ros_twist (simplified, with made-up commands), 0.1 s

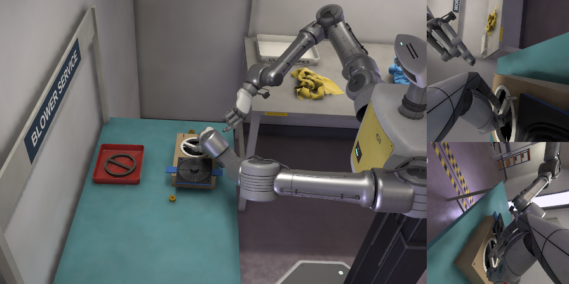R 529 -365 134, 64 2 -77, 2 100 5, 32, tips 13 17 134, 16 85 135, 7 47 80, -11 44 71. L 636 -300 68, 57 -34 -75, 48 88 -4, 4, tips 16 -36 134, 17 -63 136, 7 -49 68, -11 -46 60. Base. Camera 637 936 1162, -4 -76 -65, -100 0 6

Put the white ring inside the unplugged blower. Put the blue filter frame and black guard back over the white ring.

right_twist: {linear: {x: 0.000, y: 0.031, z: 0.000}, angular: {x: 0.00, y: 0.00, z: 0.00}}
right_gripper: {position: 0.033}
right_thumb: {thumb_x: 0.000, thumb_y: 0.000, thumb_z: 0.000}
right_index: {index_x: 0.000, index_y: 0.000, index_z: 0.000}
right_middle: {middle_x: 0.000, middle_y: 0.000, middle_z: 0.000}
right_ring: {ring_x: 0.000, ring_y: 0.000, ring_z: 0.000}
left_twist: {linear: {x: 0.004, y: 0.014, z: 0.110}, angular: {x: 0.01, y: 0.01, z: 0.28}}
left_gripper: {position: 0.009}
left_thumb: {thumb_x: -0.005, thumb_y: 0.030, thumb_z: -0.001}
left_index: {index_x: -0.005, index_y: -0.043, index_z: -0.003}
left_middle: {middle_x: 0.000, middle_y: 0.005, middle_z: 0.016}
left_ring: {ring_x: 0.000, ring_y: 0.000, ring_z: 0.016}
cmd_vel: {linear: {x: 0.000, y: 0.000}, angular: {z: 0.00}}
